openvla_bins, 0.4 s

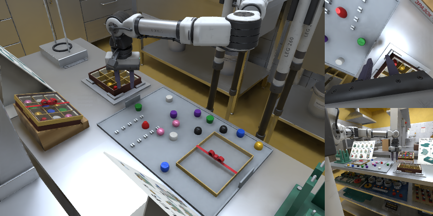R -133 -85 925, -1 77 64, -100 0 -1, 37. Camera 604, 1 -77 -63

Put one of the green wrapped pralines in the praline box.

159 161 112 128 128 128 85
